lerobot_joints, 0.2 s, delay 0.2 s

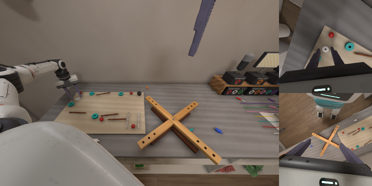R joints 149 1 -110 62 150 -105 58, 372 8 474, 0 0 -100, 0 100 0, 128. L joints 76 88 -94 47 102 -76 -150, 288 760 40, 0 1 -100, 95 -31 0, 45. Torso joints 350. Base. Head 36 40. Camera 139 49 528, 62 44 -64, 58 -81 0
{"right_j1.pos": 149.2, "right_j2.pos": 1.5, "right_j3.pos": -109.7, "right_j4.pos": 62.4, "right_j5.pos": 149.5, "right_j6.pos": -105.2, "right_j7.pos": 58.5, "right_grip.pos": 100, "left_j1.pos": 75.8, "left_j2.pos": 87.5, "left_j3.pos": -93.6, "left_j4.pos": 47.4, "left_j5.pos": 101.5, "left_j6.pos": -76.4, "left_j7.pos": -149.7, "left_grip.pos": 36, "t1.pos": 349.5, "forward.pos": 0.0, "left.pos": 0.0, "turn_left.pos": 0.0, "pan.pos": 35.5, "tilt.pos": 40.1}

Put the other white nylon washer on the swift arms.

{"right_j1.pos": 149.2, "right_j2.pos": 1.4, "right_j3.pos": -109.7, "right_j4.pos": 62.4, "right_j5.pos": 149.5, "right_j6.pos": -105.2, "right_j7.pos": 58.5, "right_grip.pos": 100, "left_j1.pos": 73.3, "left_j2.pos": 86.4, "left_j3.pos": -94.8, "left_j4.pos": 46.1, "left_j5.pos": 104.3, "left_j6.pos": -73.8, "left_j7.pos": -150.5, "left_grip.pos": 36, "t1.pos": 349.5, "forward.pos": 0.1, "left.pos": 0.0, "turn_left.pos": 0.0, "pan.pos": 35.5, "tilt.pos": 40.1}
